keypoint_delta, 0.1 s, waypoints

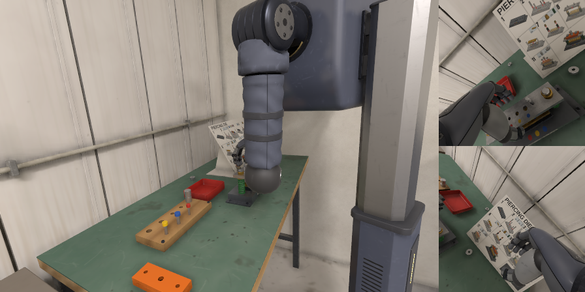R 211 93 1107, 0 100 1, -98 0 21, 39, tips 15 20 124, 21 74 125, 4 74 126, -12 75 122, -28 76 109. L 102 262 833, 0 100 0, 87 0 -49, 59, tips 15 -10 125, 21 -84 126, 4 -84 126, -13 -84 121, -28 -87 109. Base. Camera 1206, -2 21 98, 100 8 0

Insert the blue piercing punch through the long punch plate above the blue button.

R500500500500500499500500501t500500500i500500500m500500500r500500500l500500500 L499483500503499496496500501t500500500i500500500m500500500r500499500l500499500 B500500500
